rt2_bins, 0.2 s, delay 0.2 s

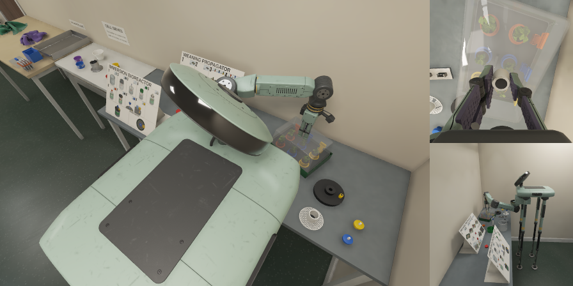R 648 -110 953, 0 0 -100, 100 -5 0, 27. Base. Camera -123 -196 1736, 49 39 -78, 57 -82 -5

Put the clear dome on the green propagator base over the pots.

0 128 128 128 128 128 128 255 128 128 128
